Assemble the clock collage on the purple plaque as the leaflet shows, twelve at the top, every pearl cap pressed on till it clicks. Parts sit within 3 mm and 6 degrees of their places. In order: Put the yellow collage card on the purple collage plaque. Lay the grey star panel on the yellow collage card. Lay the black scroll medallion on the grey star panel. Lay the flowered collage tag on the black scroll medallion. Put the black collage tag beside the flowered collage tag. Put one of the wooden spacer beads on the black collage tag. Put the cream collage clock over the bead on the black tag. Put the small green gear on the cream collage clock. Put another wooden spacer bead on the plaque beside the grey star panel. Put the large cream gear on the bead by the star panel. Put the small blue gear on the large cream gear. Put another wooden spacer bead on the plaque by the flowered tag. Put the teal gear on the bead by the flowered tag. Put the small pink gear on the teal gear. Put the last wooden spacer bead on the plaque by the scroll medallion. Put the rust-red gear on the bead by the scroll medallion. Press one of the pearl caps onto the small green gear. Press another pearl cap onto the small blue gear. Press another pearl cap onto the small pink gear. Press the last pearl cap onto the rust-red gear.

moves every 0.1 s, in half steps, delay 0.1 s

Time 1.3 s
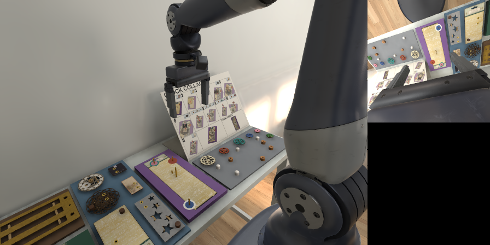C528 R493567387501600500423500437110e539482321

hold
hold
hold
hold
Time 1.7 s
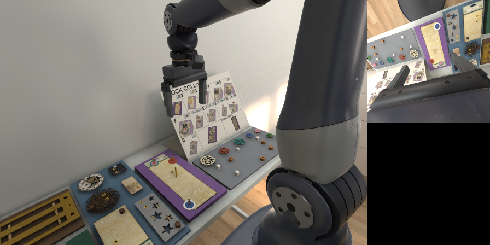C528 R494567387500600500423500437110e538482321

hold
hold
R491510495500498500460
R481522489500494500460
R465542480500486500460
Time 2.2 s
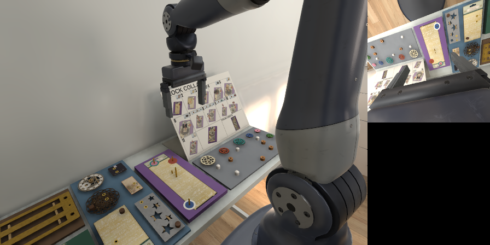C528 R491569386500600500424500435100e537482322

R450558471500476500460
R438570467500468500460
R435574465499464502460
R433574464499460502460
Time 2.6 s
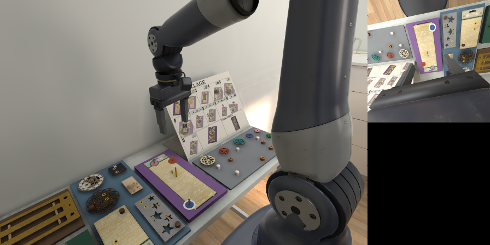C528 R480582380501600500438500422068e529483328

R434574462501458503464
R436574463501456503500
R436574463500454500500
R435574465500454500500
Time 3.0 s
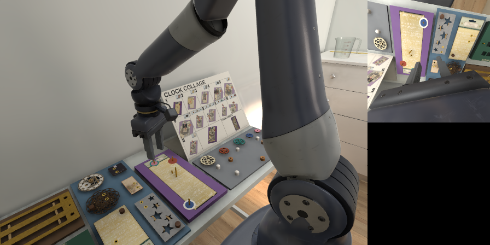C528 R466598372501600500466500406032e515488333

R433574464499456502500
R435574465499458502500
R436574463501460503500
R439568465501468503500
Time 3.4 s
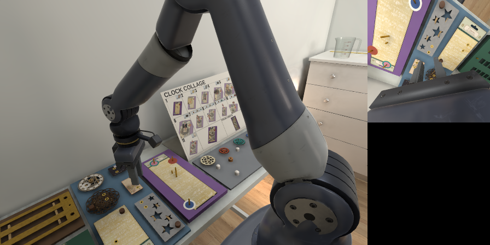C528 R449617363501600500503500400028e499497337

R446562469499474502500
R459546479499482502500
R475528488499492502500
R490512494
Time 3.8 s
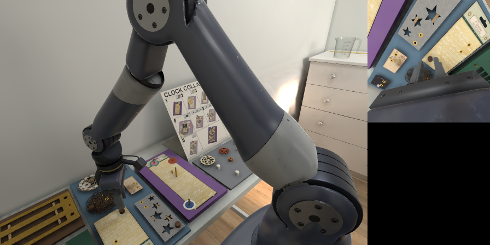C528 R440628358501600500516500401028e488504337

hold
hold
hold
R504498500502498501500
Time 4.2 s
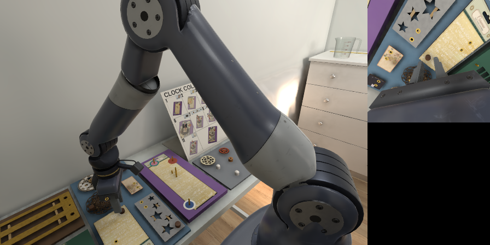C528 R439628358500600500516500401028e488505337

hold
R502498501500500500500
hold
hold
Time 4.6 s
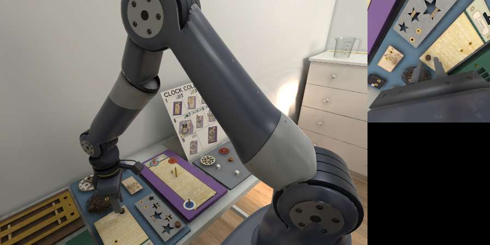C528 R439628358500600500517500401028e488504337

hold
hold
R503498499
hold
R503496499
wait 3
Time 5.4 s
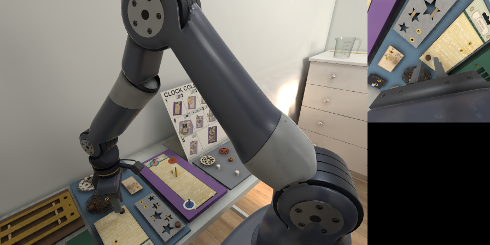C528 R439628358500600500517500401028e488504337

R506514501
R510526503
R508526502
R504520500
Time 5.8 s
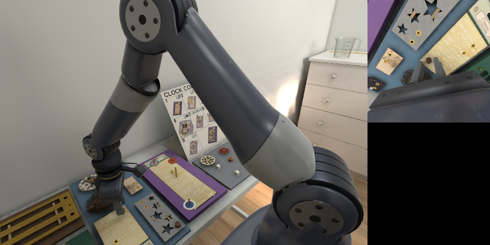C528 R440633358500600500517500401028e486506338

R503510499
hold
hold
R502500501500500500472
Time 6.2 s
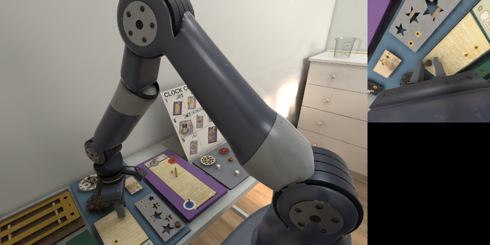C528 R440634358500600500517500401027e485507339

hold
hold
R503498499
hold
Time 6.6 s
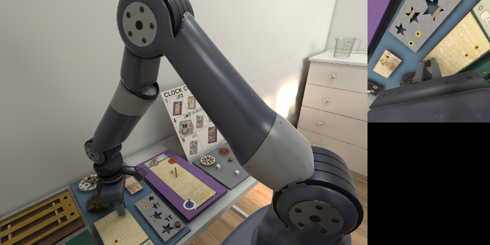C528 R441634358500600500517500401015e485507339

hold
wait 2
R502482501
R504464500
R514454503500512500500
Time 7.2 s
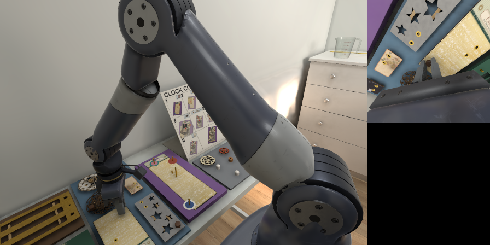C528 R441630359500600500517500401015e487505338

R527454506500528500500
R532466509500546500500
R535480511500562500500
R535492511498568499500
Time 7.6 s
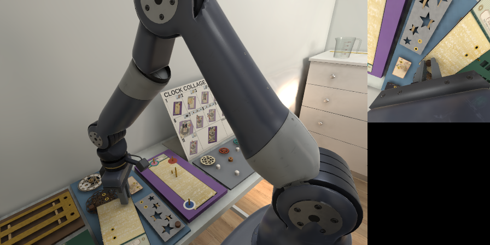C528 R447623360500600500484500401015e494499337

R534496510500570500500
R530498508500568500500
R531498506500570500500
R530498508500570500500
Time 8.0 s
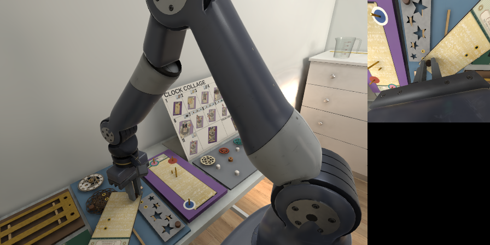C528 R454623362501600500435500424015e498497338

R530498508500568500500
R527498509500568500500
R526498508500568500500
R526498508500570500500
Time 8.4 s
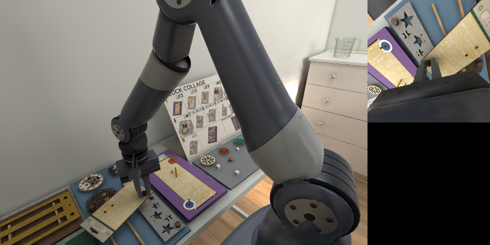C528 R459623364501600500406500467015e501496339

R528498507500570500500
R528496507500568500500
R527496506500568500500
R528498507500570500500
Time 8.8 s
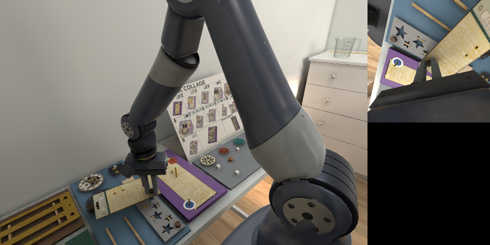C528 R466622365501600499404501527015e504494339

R527498509502568501500
R527498509502568501500
R530498508500570500500
R532498509500570500500
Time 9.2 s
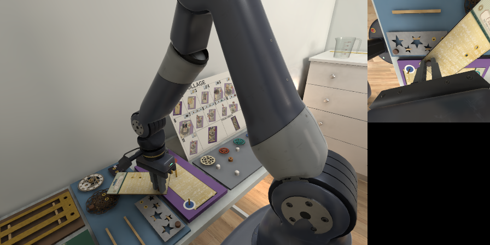C528 R471622367500600500426501567015e508493340

R534498510500568500500
R536498509500566500500
R538496510501566498500
R534496510501550498500
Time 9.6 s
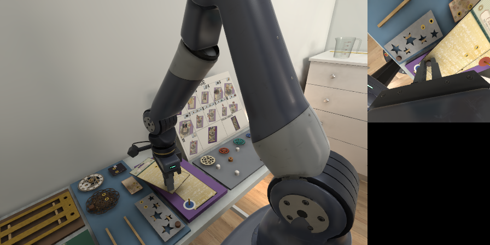C528 R480622369501600500474501596015e511492341

R524498507500532500500
R512500502502514501500
hold
R503498499500500500500
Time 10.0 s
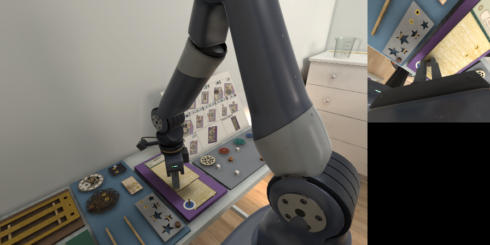C528 R482622370501600500483500599015e513491341

hold
hold
R500500500
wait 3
R502498501
R502500501
R502504501
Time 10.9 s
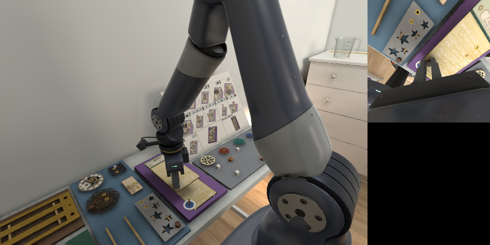C528 R482622370501600500483500599015e513491341

R502506501
R502508501
R502510501
R501514498
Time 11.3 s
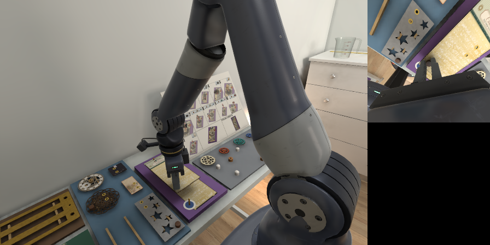C528 R482624370501600500483500599015e512492342

R501518498
R502524501
R502528501
R500528500
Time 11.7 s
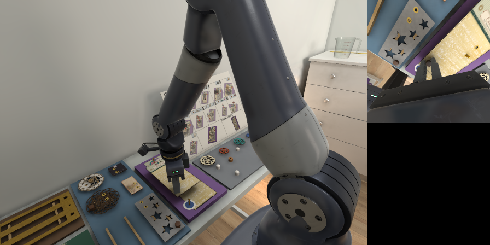C528 R482628370501600500483500599015e508495346

R501526498
R503518499
R502508501
R502504501
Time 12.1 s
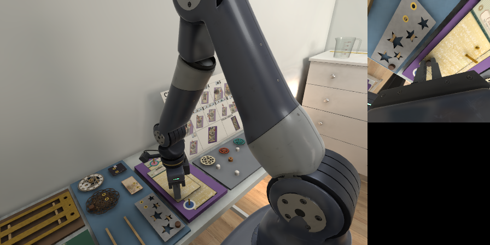C528 R482633370501600500483500599015e506497348

hold
R501502498500502500500
hold
R503502499500500500500
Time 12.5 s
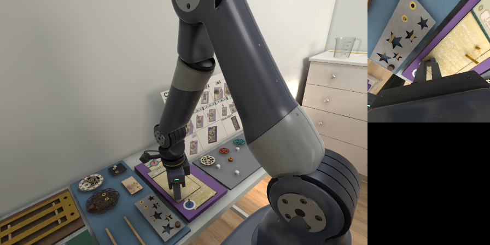C528 R482633370501600500484500599015e505497348

hold
hold
R503502499500500500514
hold
hold
